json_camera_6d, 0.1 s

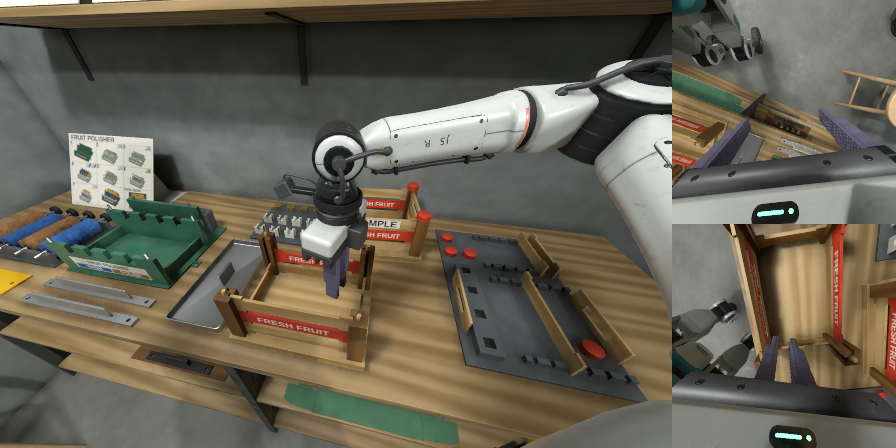R 1 118 430, -1 80 60, 46 -53 71, 19. L -463 137 200, 0 80 60, -94 20 -27, 128. Base. Camera 527, 0 -80 -60
{"right": {"position": [0.001, 0.118, 0.430], "rotation": [-0.887, -0.283, 0.365, 0.462, -0.527, 0.713], "gripper": 0.019}, "left": {"position": [-0.463, 0.137, 0.200], "rotation": [0.337, 0.566, -0.753, -0.941, 0.204, -0.269], "gripper": 0.128}, "base": [0.000, 0.000, 0.000]}

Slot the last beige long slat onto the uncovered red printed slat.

{"right": {"position": [0.053, 0.117, 0.447], "rotation": [-0.816, -0.347, 0.463, 0.579, -0.485, 0.655], "gripper": 0.019}, "left": {"position": [-0.463, 0.137, 0.200], "rotation": [0.337, 0.565, -0.753, -0.941, 0.203, -0.270], "gripper": 0.128}, "base": [0.000, 0.000, 0.000]}
